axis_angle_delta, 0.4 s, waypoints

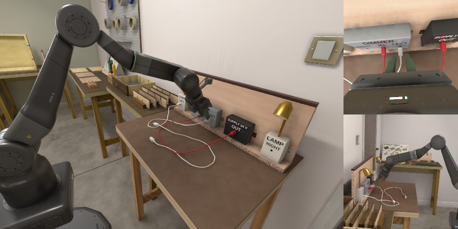R 763 -74 91, 57 7 -82, 13 -99 0, 25. Base. Camera 296 -590 425, 44 78 -44, 88 -48 3

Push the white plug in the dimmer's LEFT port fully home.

position: 2.2 0.3 -2.3
base: 0.0 0.0 0.0
